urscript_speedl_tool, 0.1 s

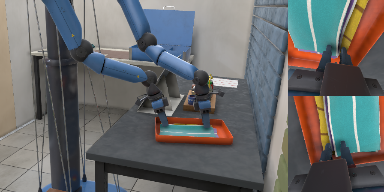R 118 533 1337, 37 93 -1, -3 0 -100, 24. L 312 532 1333, 21 98 -1, 2 0 100, 24. Base. Camera 568, 1 29 96, 100 -4 0

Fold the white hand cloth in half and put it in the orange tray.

speedl(in_tool([-0.006, -0.028, 0.006, 0.00, 0.00, 0.00]), a=5) # right
rq_move(189) # right
speedl(in_tool([0.004, 0.031, 0.003, 0.00, 0.00, 0.00]), a=5) # left
rq_move(189) # left
set_base([0.000, 0.000, 0.00])
